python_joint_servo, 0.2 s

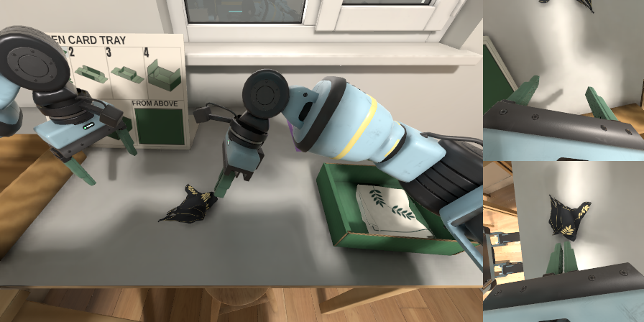R joints 116 16 -71 93 102 -87 -17, 467 44 837, -27 40 -88, 96 11 -24, 5. L joints 125 53 -74 105 94 -105 -67, 517 284 862, -1 0 -100, -87 49 0, 90. Torso joints 252. Base. Head 0 46. Camera 241 0 1153, 70 0 -72, 0 -100 0
right.servo_j([2.023, 0.281, -1.244, 1.631, 1.781, -1.514, -0.292])
right.gripper.move(0.005)
left.servo_j([2.183, 0.930, -1.293, 1.836, 1.634, -1.824, -1.175])
left.gripper.move(0.090)
torso.move(0.252)
base.move(0.000, 0.000, 0.000)
head.move(-0.001, 0.799)

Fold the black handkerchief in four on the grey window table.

right.servo_j([1.988, 0.276, -1.218, 1.605, 1.790, -1.513, -0.480])
right.gripper.move(0.008)
